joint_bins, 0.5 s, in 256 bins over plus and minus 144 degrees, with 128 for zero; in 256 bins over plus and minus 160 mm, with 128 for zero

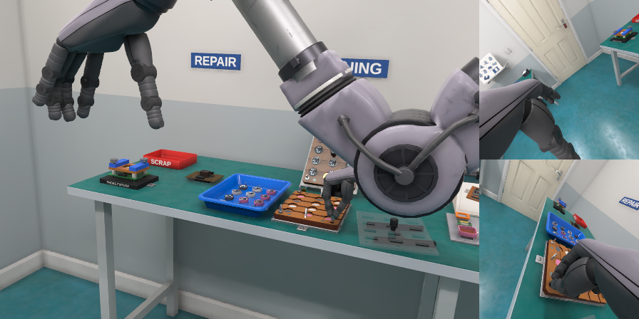R joints -16 2 104 -17 -49 27, 408 -319 54, 10 -4 -99, 94 -33 10, 0, tips 15 39 124, 21 52 126, 5 53 126, -11 40 64, -27 38 57. L joints 34 -2 107 -2 -103 -1, 579 258 347, 0 0 -100, -100 0 0, 96, tips 15 12 123, 26 -105 124, 5 -106 125, -16 -106 122, -40 -102 103. Torso joints 552. Base. Camera 254 633 421, 38 -89 -25, -91 -41 4

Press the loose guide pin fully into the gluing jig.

128 128 127 128 129 128 0 128 128 128 128 128 128 128 128 128 128 128 128 128 128 128 128 128 128 128 128 128 255 128 128 128 128 128 128 128 128 128 128 128 128 128 128 128 128 128 128 128
